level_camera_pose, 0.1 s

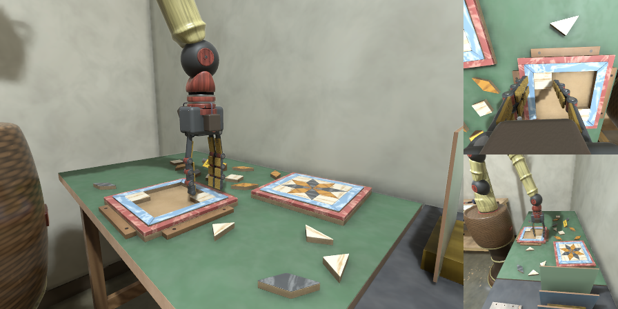R -67 183 554, 0 100 1, -72 1 -69, 58. Camera 1059, 0 20 98, 100 0 0
R483546388500600501428501431058

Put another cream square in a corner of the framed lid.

R486542396500600501431501427058
